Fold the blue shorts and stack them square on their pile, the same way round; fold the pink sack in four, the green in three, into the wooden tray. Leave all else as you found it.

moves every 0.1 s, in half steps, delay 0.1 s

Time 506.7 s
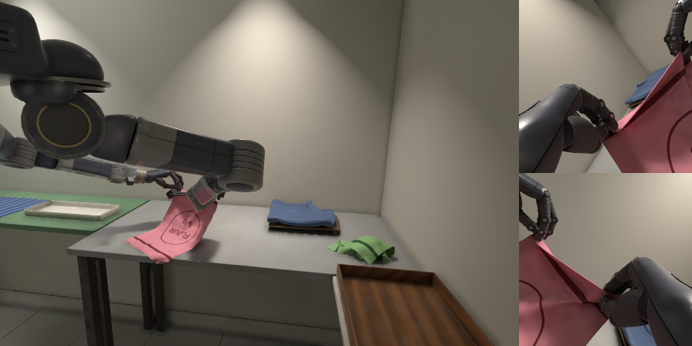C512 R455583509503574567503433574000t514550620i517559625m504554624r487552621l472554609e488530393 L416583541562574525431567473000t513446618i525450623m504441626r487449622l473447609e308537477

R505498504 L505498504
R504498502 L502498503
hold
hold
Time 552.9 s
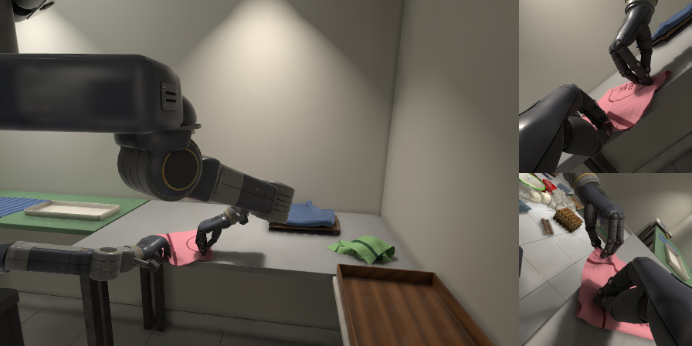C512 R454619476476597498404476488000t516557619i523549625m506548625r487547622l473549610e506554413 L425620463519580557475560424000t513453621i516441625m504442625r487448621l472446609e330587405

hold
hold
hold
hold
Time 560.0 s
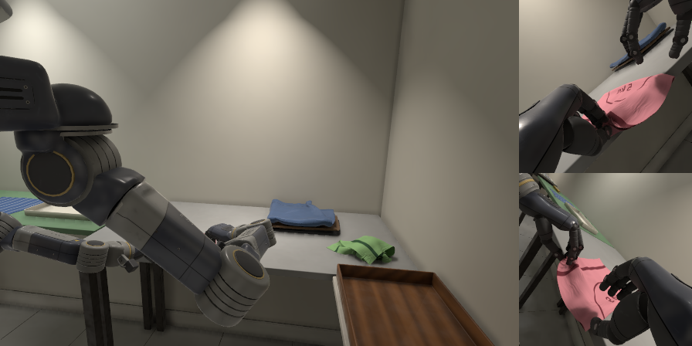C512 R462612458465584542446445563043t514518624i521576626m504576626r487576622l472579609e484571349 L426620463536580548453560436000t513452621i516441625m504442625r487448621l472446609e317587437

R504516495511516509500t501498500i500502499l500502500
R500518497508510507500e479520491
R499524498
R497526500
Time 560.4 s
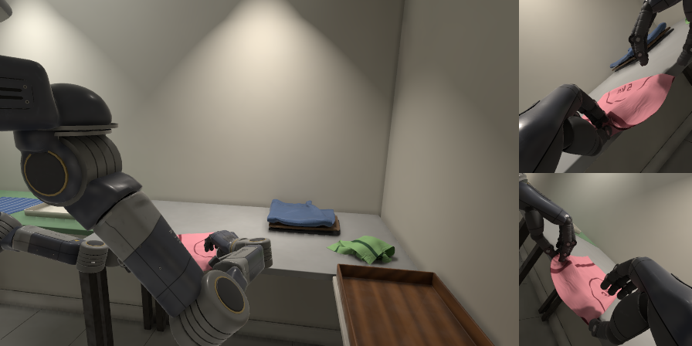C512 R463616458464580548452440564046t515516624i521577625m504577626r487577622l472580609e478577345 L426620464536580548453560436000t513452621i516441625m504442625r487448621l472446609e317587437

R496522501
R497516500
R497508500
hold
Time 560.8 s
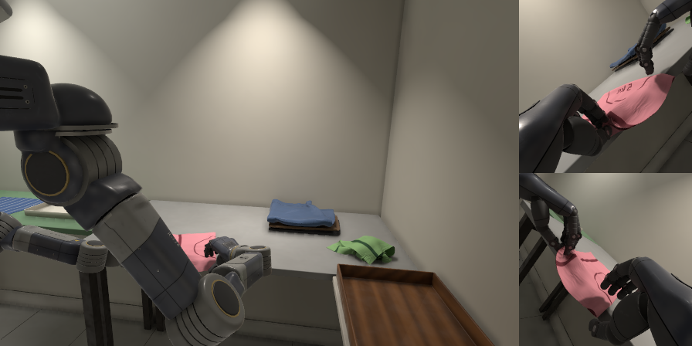C512 R463620458464580548452440564046t515516624i521578625m504577626r487577622l472580609e477579347 L426620464536580548453560436000t513452621i516441625m504442625r487448621l472446609e317587437

hold
R499498498
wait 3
R502498499
hold
hold
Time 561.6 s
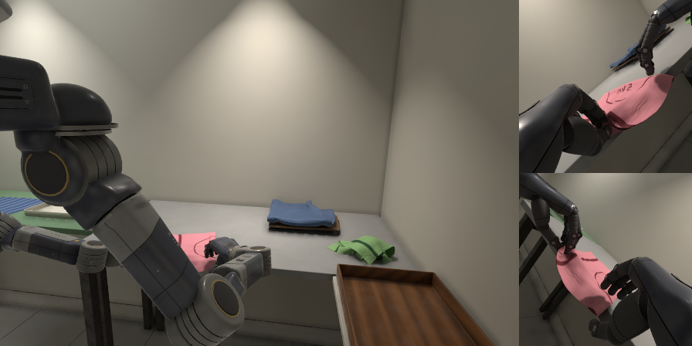C512 R463620458464580548452440564046t515516624i521578625m504577626r487577622l472580609e477578347 L426620464536580548453560436000t513452621i516441625m504442625r487448621l472446609e317587437

hold
R496502501t500497500i500502500m500503499r500503500l500503500
R494506502t500496500i500504500m500504499r500505500l500504500
R492506503t500496500i500504500m500505500r500505500l500504500
R495506504t500497500i500503500l500503500
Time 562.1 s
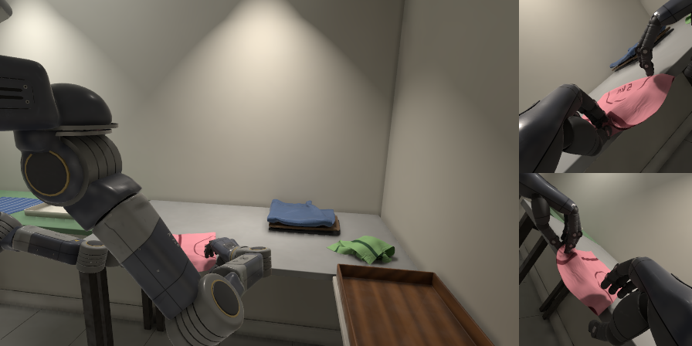C512 R463621458464580548452440564052t515513624i521580625m504580625r487581622l472583609e476579347 L426620464536580548453560436000t513452621i516441625m504442625r487448621l472446609e317587437

R495506504t500496500i500504500m500504500r501504500l500504500
R494506502
R494506502t500495500i500505500m500505500r500505500l501502500
R494506505i500503500
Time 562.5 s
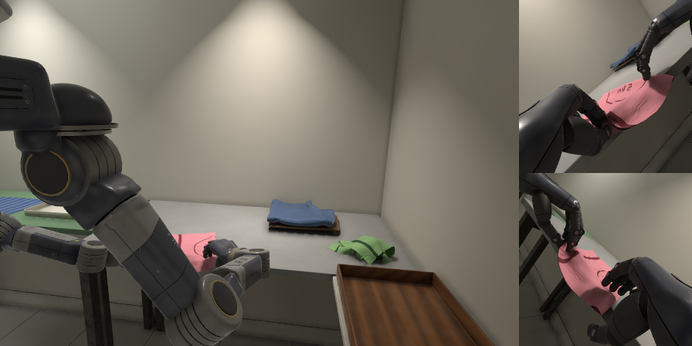C512 R462622459464580548452440564060t515509624i521585625m504584625r488585622l472588609e476580348 L426620464536580548453560436000t513452621i516441625m504442625r487448621l472446609e317587437

R488504511l500501500
R483500517l500502500
R481500521
R481500521e504498519
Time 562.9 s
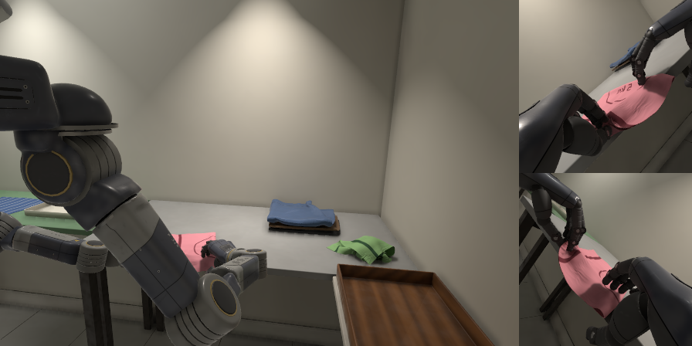C512 R459623462464580548452440564066t515506624i521587625m504588625r487588622l472590609e475581351 L426620464536580548453560436000t513452621i516441625m504442625r487448621l472446609e317587437

R479500523e503498518
R483498520t500503500i500498500m500497500r500497500l500498500e502500516
R490496510t500506500i500497500m500499500e501500509
R497494500t500504500i500496500m500497500
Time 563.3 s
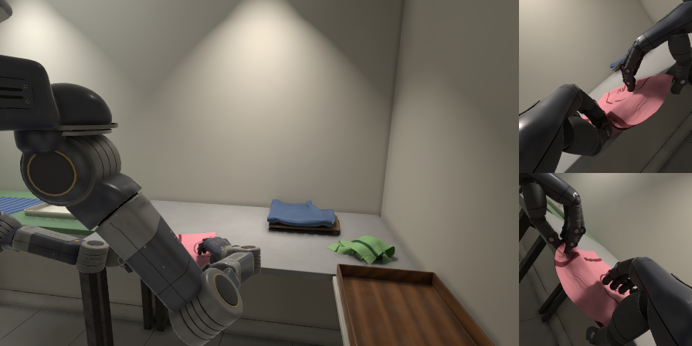C512 R456623467464580548452440564063t515508624i521586625m504586625r487587622l473586610e476580354 L426620464536580548453560436000t513452621i516441625m504442625r487448621l472446609e317587437

R501492494t500506500i500497500r500494500l499497499
R501492494t501514499i500492500m500495499r500493500l499497499
R501494494t500503500i500496500m500495500r500496500l499502498
R501494494t500507500i500495500r500495500l500497499
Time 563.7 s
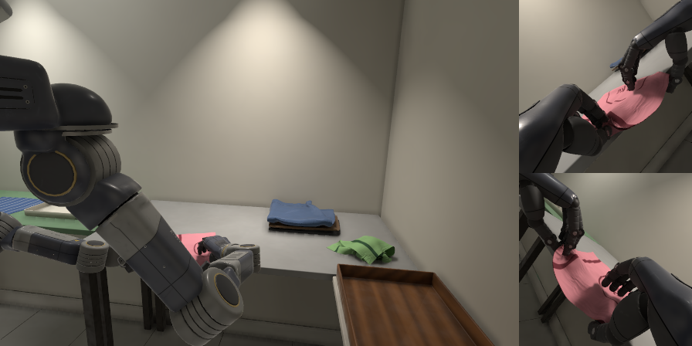C512 R456622466464580548452440564047t515519624i521579625m504582625r487580622l473581610e476580353 L426620463536580548453560436000t513452621i516441625m504442625r487448621l472446609e317587437

R501494494t499498500i500498500m500498500r500498500l500498500
R501494494t500503500i500497500r500495500l500493500
R501492494t501513498i500492499m500495499r500495500l500495500
R501492494t500503500i500495500m500495500l500496500
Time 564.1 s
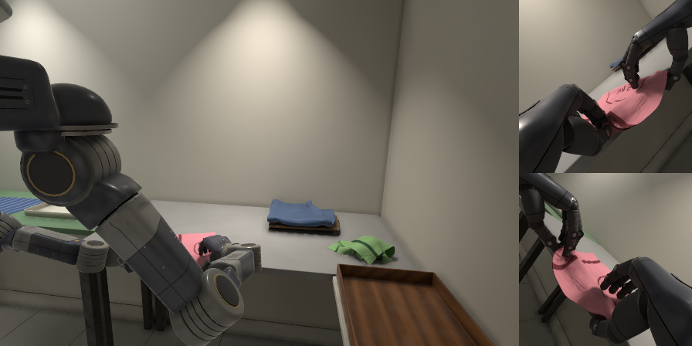C512 R457621465464580548452440564042t515520624i521576625m504579625r487576622l472577609e477580352 L426620464536580548453560436000t513452621i516441625m504442625r487448621l472446609e317587437

R502494496l500498500
R502494496m500496501
Rt500502500i500499500m501500500r500496500l500496500
Rt501509498i500496499m500499499l500496500
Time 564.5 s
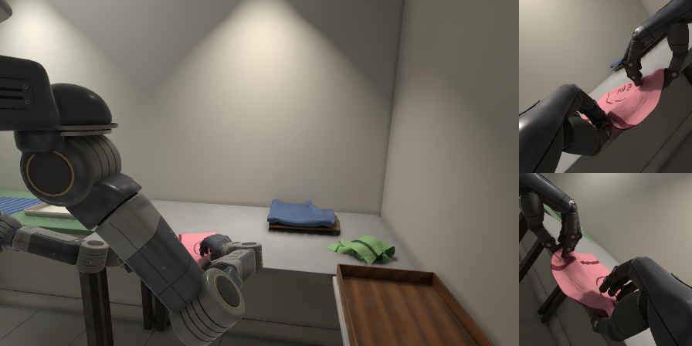C512 R458620465464580548452440564035t515523624i521571625m504573625r487572622l472574609e477579352 L426620464536580548453560436000t513452621i516441625m504442625r487448621l472446609e317587437

Rt500501500i500499500m500499500r500496500l500496500
Rt500496501i500501501m500498501r500502500l500502500
Ri500502501
Ri500501500m500499500
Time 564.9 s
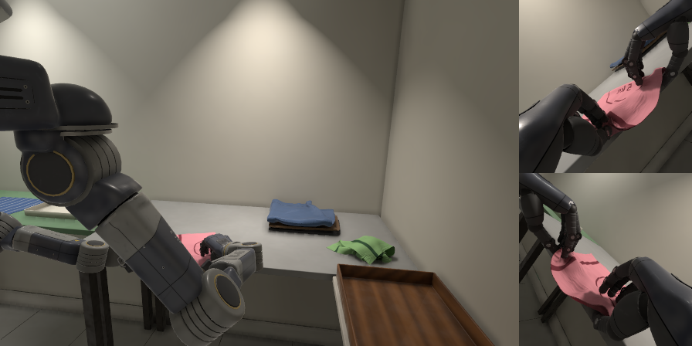C512 R458620464464580548452440564032t515524624i521571626m504572626r487570622l472572609e477579352 L426620464536580548453560436000t513452621i516441625m504442625r487448621l472446609e317587437

hold
Rt500501500i500499500m500499500r500497500l500497500
R498498497t500506499i500496499m500498499r500494500l500494500
R499498496t500504500i500497500m500496500r500496500l500497500
R502496496t500506499i500497500m500498500r500497500l500496500
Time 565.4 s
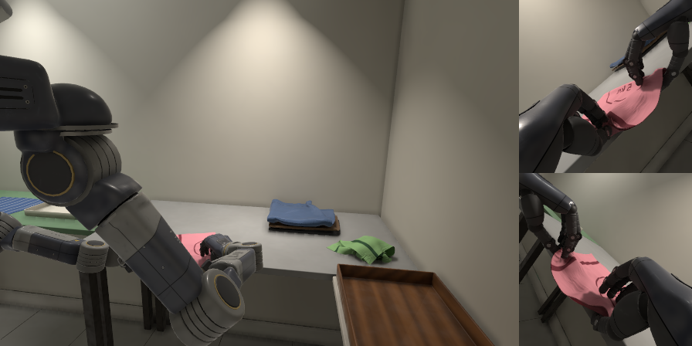C512 R458620464464580548452440564027t515526624i521568625m504569625r487567622l472569609e477579351 L426620464536580548453560436000t513452621i516441625m504442625r487448621l472446609e317587437

R502496496t501516496i500492499m500495499r500498500
Rt503529489i499484495m500492497r500497500l500496500
R499498496t503531486i499482494m500490497r500496500l500497500
R501496494t502519491i499489496m500493498r500496500l500496500
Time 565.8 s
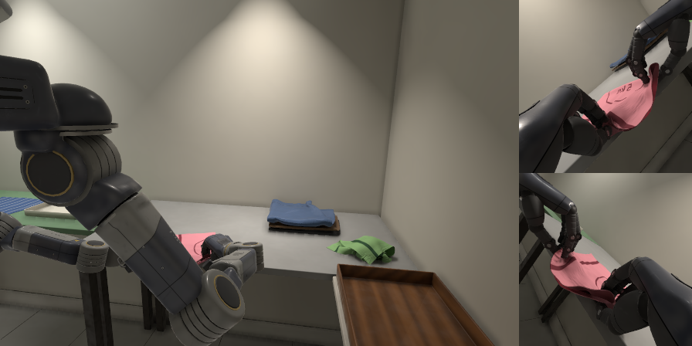C512 R458619464464580548452440564001t517545619i520559623m504562623r487563622l472565609e477579351 L426620463536580548453560436000t513452621i516441625m504442625r487448621l472446609e317587437

Rt501509497i500492498m500497500r500496500
R502498496t501511496i500490498m500496500r500497500l501497500
Rt501513495i500489497r500497500l501497500
R502498496t501515494i500487496m500494499r500497500l500496500
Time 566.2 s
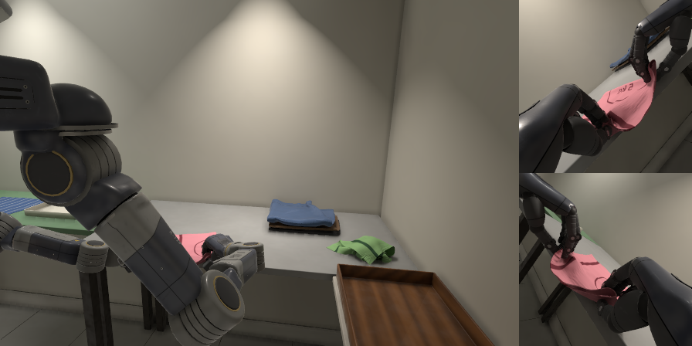C512 R459619463464580548452440564000t517545620i521559624m504560624r487559622l473561609e477579350 L426620464536580548453560436000t513452621i516441625m504442625r487448621l472446609e317587437

R501498494t501516492i499486495r500497500
R501498494t501517492i499485495m501493498r500497499l500497500
Rt501519491i499484494
R500500497t502520490i500483494m500493497r500498500l500498500
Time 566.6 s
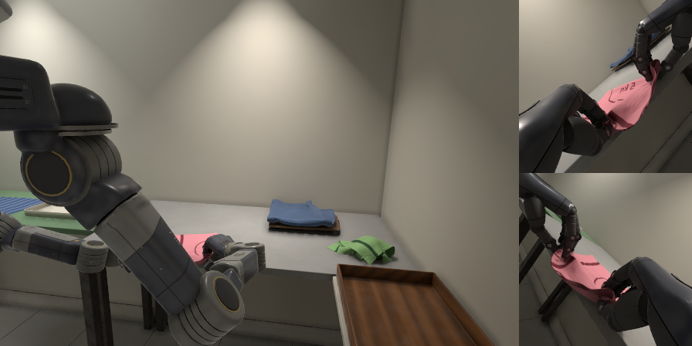C512 R459619462464580548452440564000t517545621i521560625m505558625r487555621l472557609e477579350 L426620463536580548453560436000t513452621i516441625m504442625r487448621l472446609e317587437

Rt502521489i499482493m500493497
Rt502522489m500492497r500498500l500499500
Rt502523488i499481492l500499500
Ri500480492m500492496
Rt502525487i499479492m501491496r500499500l500499500
Rt502525486
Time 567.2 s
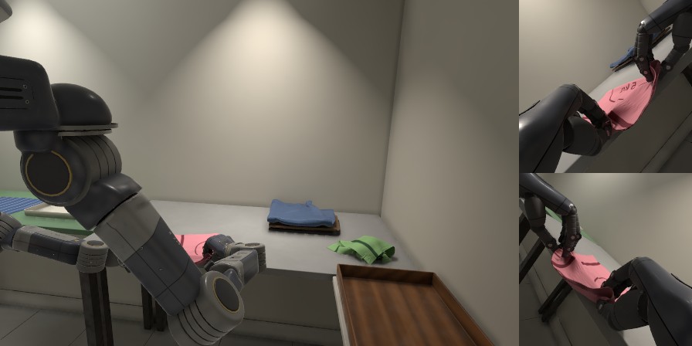C512 R460619462464580548452440564000t517545621i520560626m504557625r487553622l472555609e477579350 L426620464536580548453560436000t513452621i516441625m504442625r487448621l472446609e317587437

Rt503526486i500478491m501491496l500499500
Rt504527485m500491496r500499500
Ri500477490
Rm500490495l500499500
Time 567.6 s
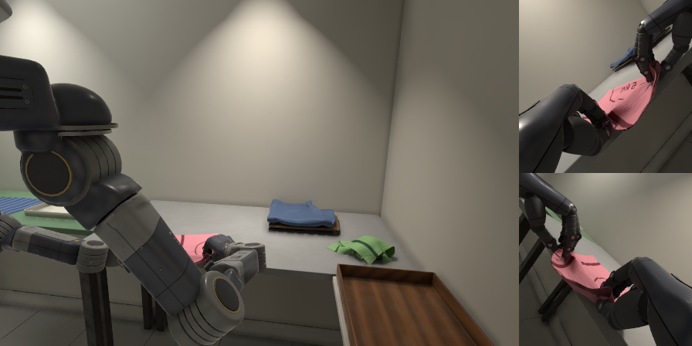C512 R460619462464580548452440564000t519545622i525559626m504557625r487552622l472554609e477579350 L426620464536580548453560436000t513452621i516441625m504442625r487448621l472446609e317587437

Rr500499500
Rt504525485i491483492m501489495l500499500
R499498498i490485493r500499500
R499496498i491484493 L497496500
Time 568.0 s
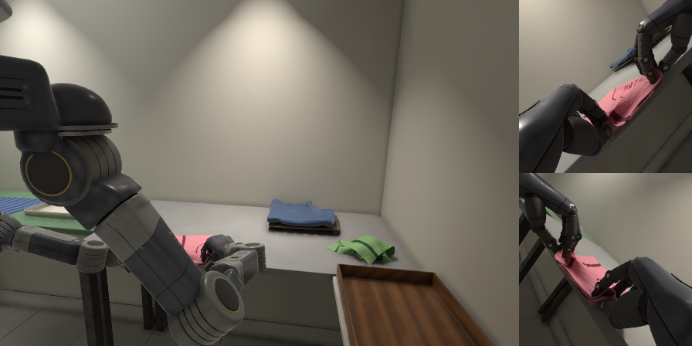C512 R459619462464580548452440564000t515549620i526555625m504557625r487551622l472553609e477579350 L426620463536580548453560436000t513452621i516441625m504442625r487448621l472446609e317587437

R500490500498502497500t506524486i496480491 L497490500498500501500
R501482502495502494500e520480497 L498482501495500504500
R501478504492502493500l501499500e530470500 L498476504494500505500
R499472506490504493500 L499470506493500508500
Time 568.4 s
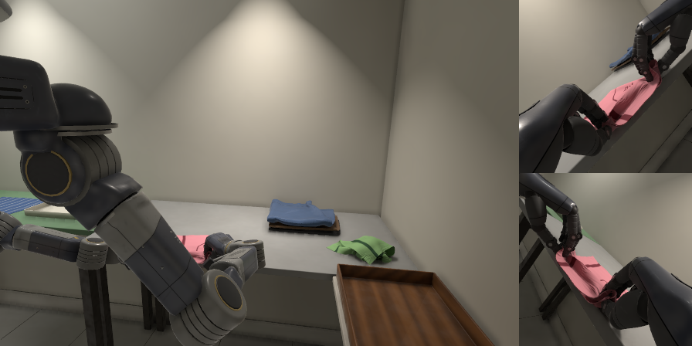C512 R459617462466582546451443566000t511549620i518558626m503558626r487551622l472553609e480576349 L426618463535582546452558434000t513452621i516441625m504442625r487448621l472446609e317587438

R499466508487504489500 L499466508491500509500
R500466510487506489500 L498464511490500507500
R498468511487506489500 L498466514489500508500
R493470515487506492500 L493470518490502510500
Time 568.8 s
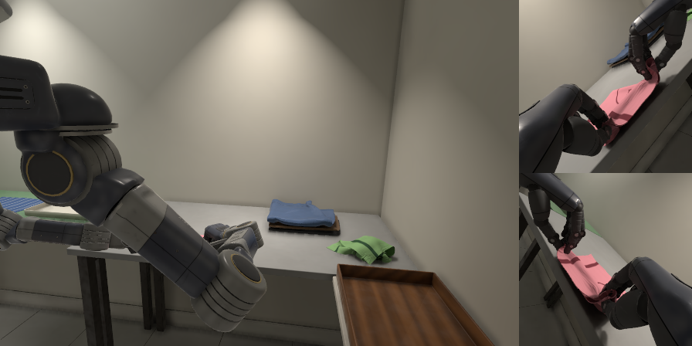C512 R459611464473588539450452572000t511549620i518558626m503558626r487551622l473552609e488566351 L426611466530586540449550430000t513452621i516441625m504442625r487448621l472446609e319585441

R490472520487508492500 L488472524490504510500i503522491m501511495
R487476519489508491500 L486476528490506507500
R486482518492508493500 L484480526492506506500m500511495l500501500
R485486516494508495500e521452532 L485486523494506505500t504475485
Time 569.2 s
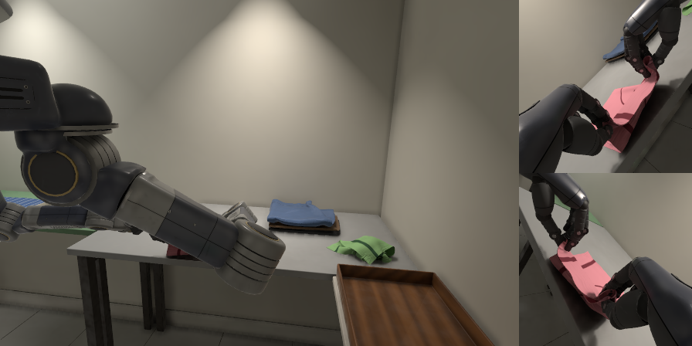C512 R457606468481593532452463579000t511549620i518558626m503558626r487551622l473552609e495555358 L424606471525591532443541429000t517451621i522441626m504443625r487448621l472446609e317581446

R487488512e516458528 L489490518495506504500r500501500
R493492508499502498500e509474519 L491492511497504502500
R497496502499502498500e503492508 Li498523490
Re501498504 L497498500
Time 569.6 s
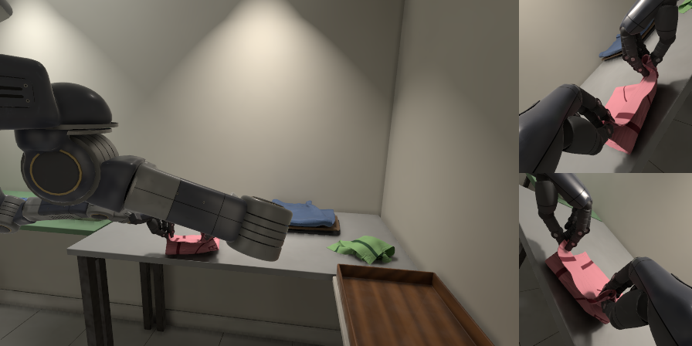C512 R456604470483594530453465581000t511549620i518558626m503558626r487551622l473552609e497548362 L422604474525593529440538429000t517450620i522441626m504446624r487449621l472447609e315578449

hold
Lt505477486
Lm501503499
hold
Re488532494
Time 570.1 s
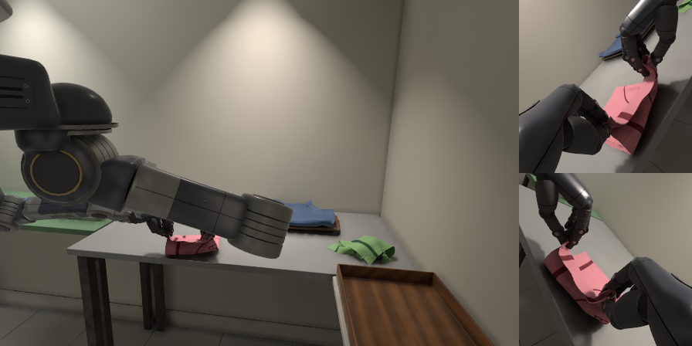C512 R455604470483594530453465581000t511549620i518558626m503558626r487551622l473552609e497548362 L422604474525593528440538429000t514449620i517440626m504450622r487449621l472447609e315578449

Re478558487 Ll500501500
Re471568487
Re464568492
Re459568495
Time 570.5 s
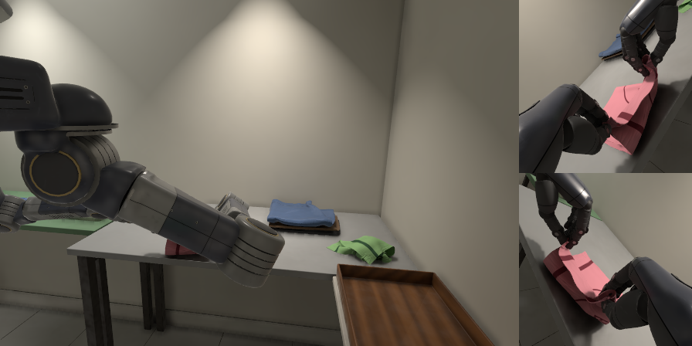C512 R455604470483594530454465581000t511549620i518558626m503558626r487551622l473552609e491562359 L422604474525593528440538429000t514449620i517440626m504450622r487449621l472448609e315578449

Re456566500
Re452562503
Re456552507
hold
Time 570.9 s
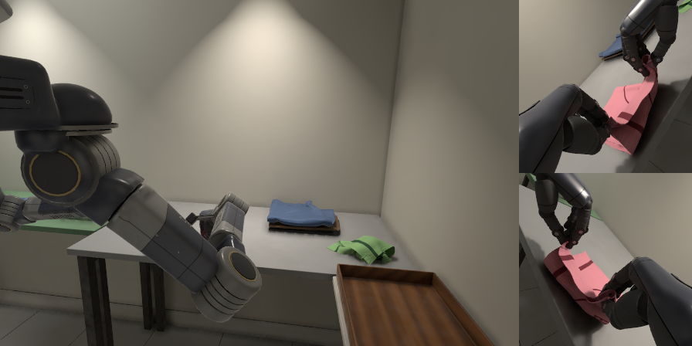C512 R455604470483594530454465582000t511549620i518558626m503558626r487551622l473552609e481575358 L422604474525593528440538429000t514449620i517440626m504450622r487449621l472448609e315578449

hold
hold
R497494502 L498496501
R493488508499502498500 L498490507500498503500
R490482510496502498500 L498484514498498504500
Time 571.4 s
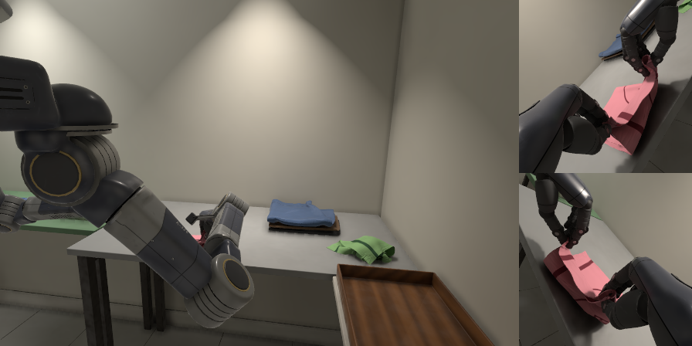C512 R455603471484594530454466582000t511549620i518558626m503558626r487551622l473552609e481576360 L422604475524593528440537429000t514449620i517440626m504450622r487449621l472448609e316577449

R489476513496504498500 L499478518497500502500e504478522
R489472513499508498500 L498472521497504502500e497470527
R488468514500512500500 L496468525498508501500e490466527
R491466514499516498500 L494468529498514501500e484464526
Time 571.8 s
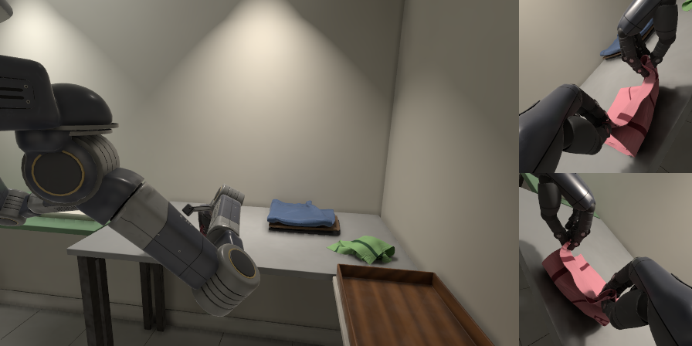C512 R454599474486595529457468585000t511549620i518558626m503559626r487551622l473552609e484572363 L422599479522594526438534429000t514449620i517440626m504450622r487449621l472448609e315572455

R491468514499518498500 L492468530498516501500
R489470515500518500500 L490468530498514501500
R486474515500516500500 L488472528498514501500
R482476513499514498500i502477490 L484476529498512501500
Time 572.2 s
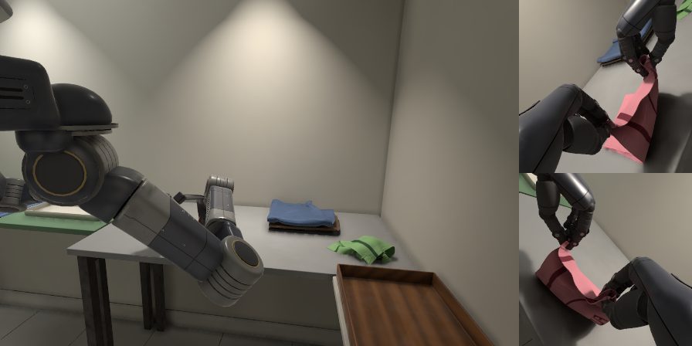C512 R451592478490595530470469590000t511549620i518558626m503559626r487551622l473552609e485571367 L420592486524595522429533437000t514449620i517440626m504450622r487449621l472448609e311564459

R476478515499512498500 L480478527498512501500
R472478516500512500500 L476480528498510501500
R469482515498512501500m501487494 L473482527500510500500
R468486514497510500500 L472484523500510500500e470462507
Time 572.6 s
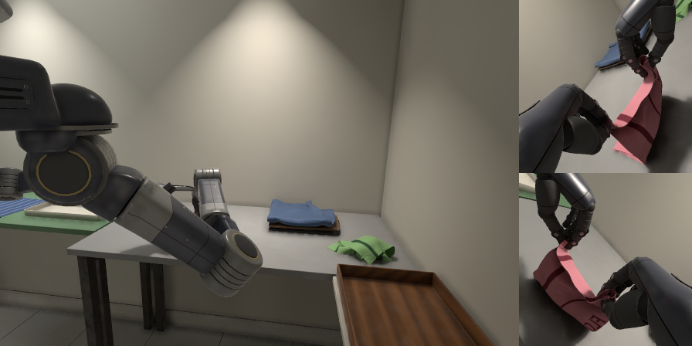C512 R447588481493595530477470593000t512549620i520558626m504559626r487551622l473552609e484570373 L416588492525595519425531442000t514449620i517440626m504450622r487449621l472448609e304557461

R471488511499508498500 L474488519
R479490508r500499500 L481492514500504500500
R484494505500504500500 L486494508500504500500
hold
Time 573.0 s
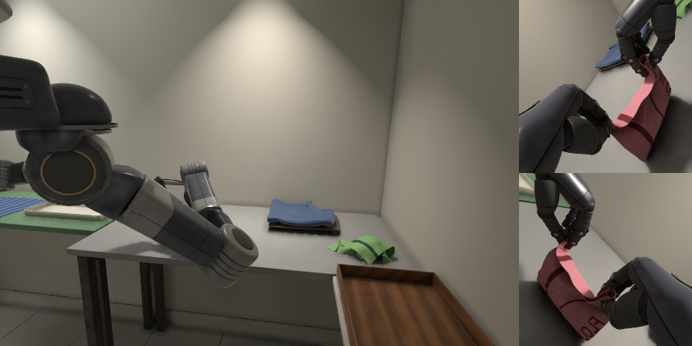C512 R441586484495596529482471594000t512549620i520558626m504559626r487550622l473552609e482570378 L412586496526595518422531445000t514449620i517440626m504450622r487449621l472448609e300552461

hold
hold
hold
hold
R500500497 L502500496
